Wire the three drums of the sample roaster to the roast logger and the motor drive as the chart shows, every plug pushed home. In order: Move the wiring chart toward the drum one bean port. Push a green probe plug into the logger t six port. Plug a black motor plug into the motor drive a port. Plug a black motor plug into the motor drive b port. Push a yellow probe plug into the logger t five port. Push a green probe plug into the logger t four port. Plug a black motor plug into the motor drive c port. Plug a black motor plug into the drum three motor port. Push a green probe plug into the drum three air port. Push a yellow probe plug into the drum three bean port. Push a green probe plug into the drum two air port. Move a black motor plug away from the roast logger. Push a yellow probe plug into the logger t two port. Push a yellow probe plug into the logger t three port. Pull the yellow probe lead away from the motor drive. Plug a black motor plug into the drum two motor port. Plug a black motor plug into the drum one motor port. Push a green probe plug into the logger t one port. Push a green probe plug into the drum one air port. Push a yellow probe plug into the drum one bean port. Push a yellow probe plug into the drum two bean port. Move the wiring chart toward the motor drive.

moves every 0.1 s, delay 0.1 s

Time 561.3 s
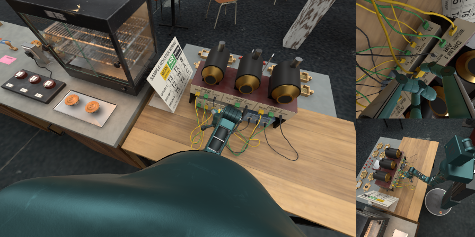C561 R560669349520567571519426565031t500530606i518510651m482510651e520639266 E519560

R520510516490507503500
R512508517492503503500
R509505515494502502500
R506502513
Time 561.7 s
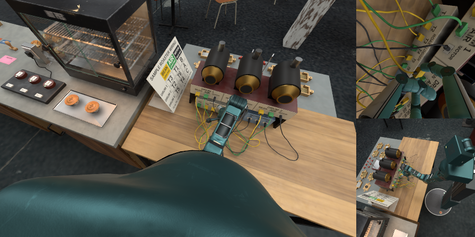C561 R567673355522576561526435571031t500530606i518510651m482510651e526633277 E519560

R504500511499500500500
R502500508
R501500505
R501500503
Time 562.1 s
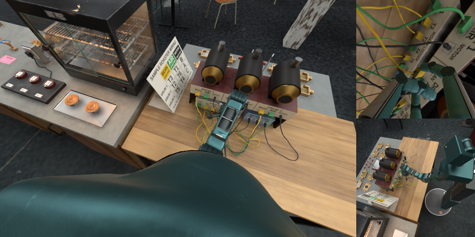C561 R568673359522576560527436572031t500530606i518510651m482510651e528631281 E519560

hold
hold
hold
hold
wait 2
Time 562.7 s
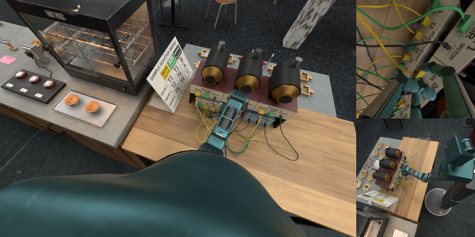C561 R569673360522576560526435572031t500530606i518510651m482510651e528631281 E519560

hold
R502501505501500501500
R504502510
R505501512501500501500
R504500511
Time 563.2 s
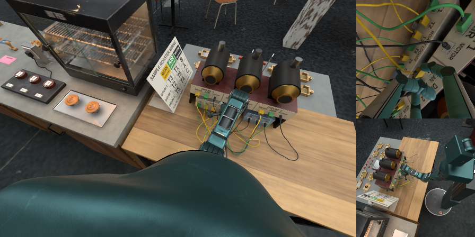C561 R570673362522576561527435571031t500530606i518510651m482510651e530629284 E519560

R503500508
R502499506
R502499504
R502500504
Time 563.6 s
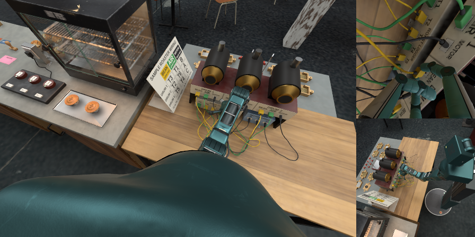C561 R571673366521576561527435571031t500530606i518510651m482510651e531627286 E519560

R502500504
R501500504
R502499505
R503499506
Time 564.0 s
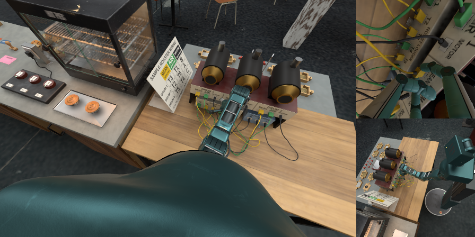C561 R571673367521576561527435571031t500530606i518510651m482510650e531626288 E519560

R503500507
R503500508
R504500508
R504499509
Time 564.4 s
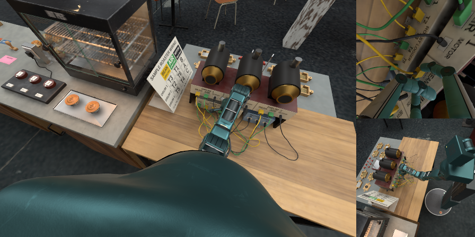C560 R572673369521576561527435571031t500530606i518510650m482510650e532624289 E519560

R504499510
R505499511
R505500512
R506499513
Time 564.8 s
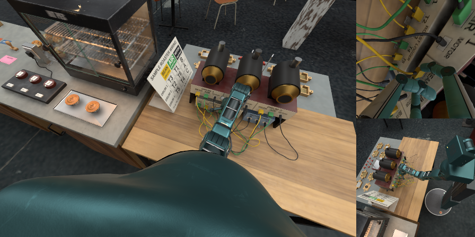C560 R572673370521577561528436571030t500530606i518510650m483510650e533623292 E519560

R505499512
R504499509
R502499505
R501499501
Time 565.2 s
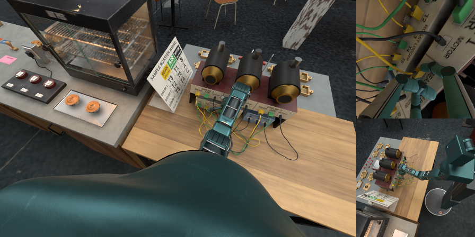C560 R573673371521576561527435571030t500530606i518510650m482510650e533623291 E519560

R501499500
hold
hold
hold
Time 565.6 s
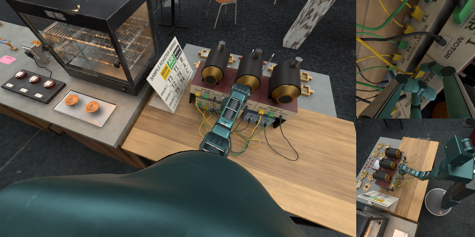C561 R572673369521576561527435571031t500530606i518510650m482510650e532624289 E519560

Ri502501499m498501499
Ri508504498m492504498
hold
R500500500i507504497m492505498
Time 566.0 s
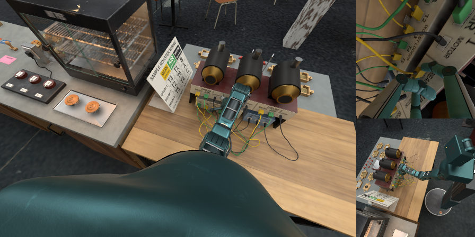C561 R572673370521576562527435571037t500530606i522513649m478512649e532624289 E519560

Ri505503502m495503502
Ri501501503m499501503
Ri498499503m502499503
Ri498499502m502499502
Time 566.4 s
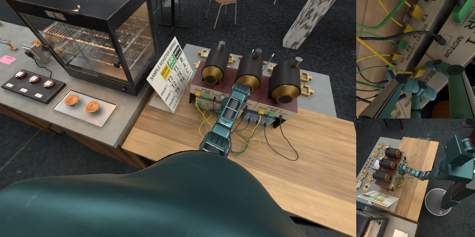C561 R572673370521576562527435571045t500530606i527515651m473515651e532624289 E519560

hold
Rm501500501
hold
R500500500
R500499500
R499495498
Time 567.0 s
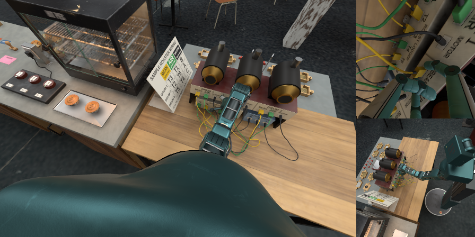C561 R572673369521576561527435571043t500530606i526515652m475515652e532624289 E519560

R498490496
R496486493500501500500
R492483492501503500500
R484482495504508499500
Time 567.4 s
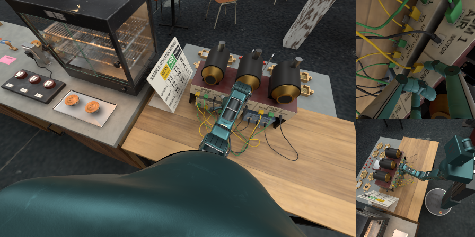C561 R570667367523576561529435570043t500530606i526515652m475515652e531626287 E519560

R475482499506514498500
R463487504506521499500
R454492507504527500500
R447495510501530502500
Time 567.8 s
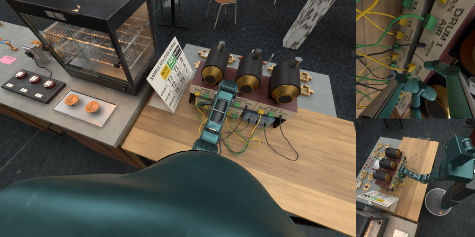C561 R557662368541571558545429554043t500530606i526515652m475515652e520630286 E519560

R444495512499532503500
R441492513498532505500
R439489513497531508500
R438485512496529510500
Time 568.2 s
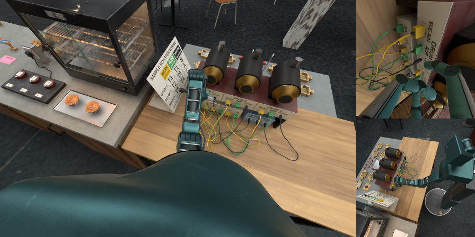C561 R529658373558576529572436526043t500530606i526515652m475515652e508624296 E519560

R438482510496526511500
R439480509496523511500
R440479509497521512500
R440478509498520512500
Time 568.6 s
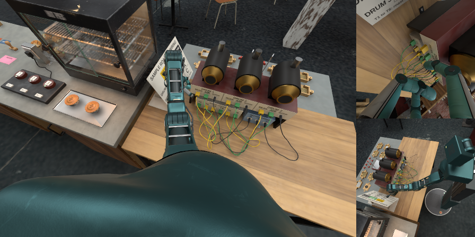C561 R506651376552585509585447506043t500530606i526515652m475515652e498611309 E519560

R440478509499518512500
R440478510499517512500
R441479510500516512500
R445481509500514510500
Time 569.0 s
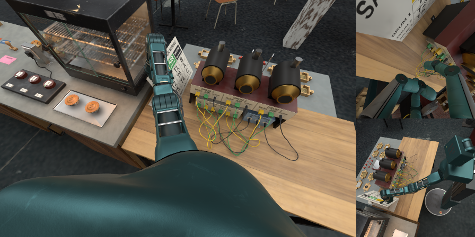C561 R478641380536593494591463481043t500530606i526515652m475515652e488596316 E519560

R451483508501511509500
R459485507501509508500
R467488506501508507500
R476491505501506505500
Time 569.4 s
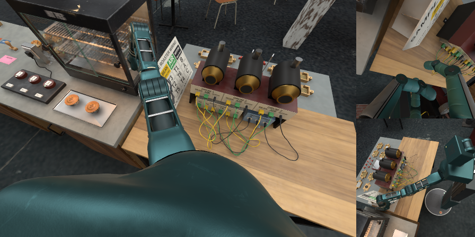C561 R462636382527596491591472470043t500530606i526515652m475515652e482584319 E519560

R483494504501504503500
R489496502501502502500
R494498501501501501500
R498499501501501501500
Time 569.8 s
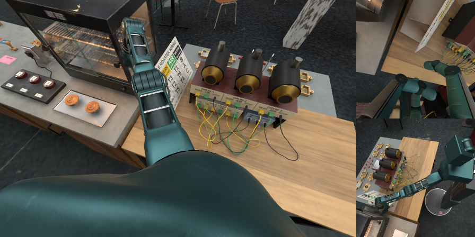C561 R456634383524597491591475466043t500530606i526515652m475515652e479581320 E519560

R500499500
hold
R500500500
hold
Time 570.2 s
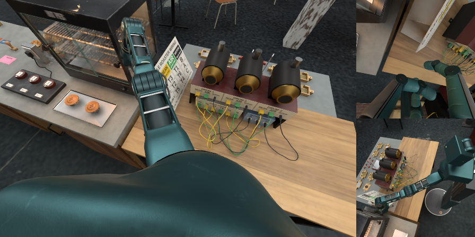C561 R456634383523597491591475465043t500530606i526515652m475515652e479581320 E519560

hold
B501500500
B507500500
B518500500
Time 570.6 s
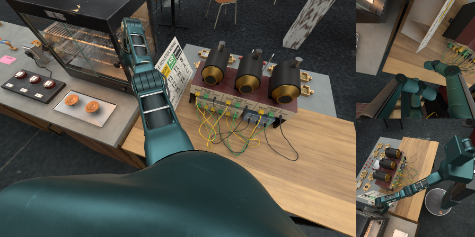C560 R456634384523597491591475465043t500530606i526515652m475515652e480581321 E519560

B532500500
B545500500
B555500500
B561500500
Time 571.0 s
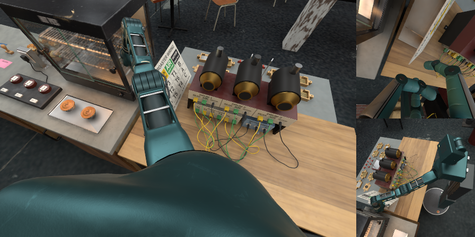C560 R456633384523597492591475465043t500530606i526515652m475515652e480581321 E519560

B564500500
B565500500
B562500500
B556500500
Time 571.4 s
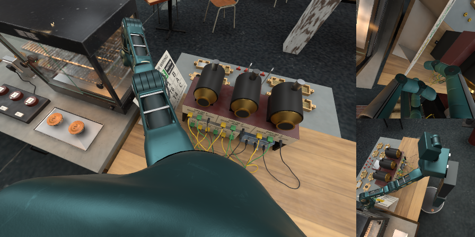C561 R456634383523597491591475465043t500530606i526515652m475515652e479581320 E519560

B547500500
B537500500
B524500500
hold
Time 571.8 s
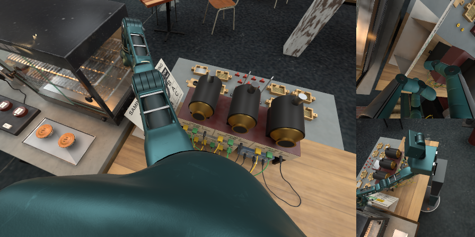C561 R456634383523597491591475466043t500530606i526515652m475515652e479581318 E519560

hold
hold
hold
hold
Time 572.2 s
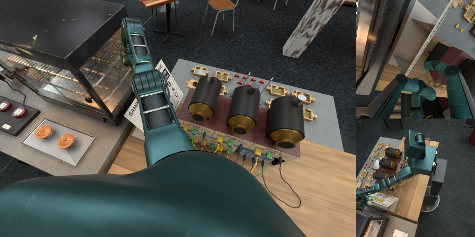C560 R456633384523597492591475465043t500530606i526515652m475515652e480581321 E519560

hold
hold
hold
hold
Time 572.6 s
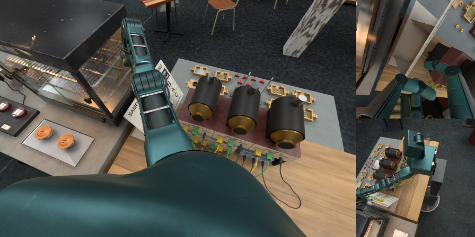C561 R456634383523597491591475465043t500530606i526515652m475515652e479581319 E519560

hold
hold
Rt500490521i514508501m487508501
Rt500483528
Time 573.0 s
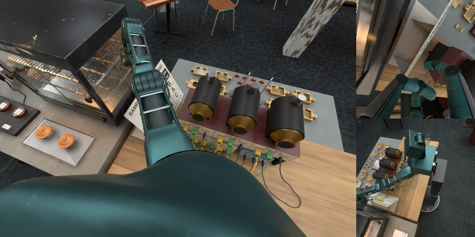C561 R456634383523597491591475465049t500525618i532518653m469518653e479581320 E519560

Rt500483524i514508500m487507500
Rt500483514i509505499m491505499
Rt500483511
Rt500485508i502501500m496502500
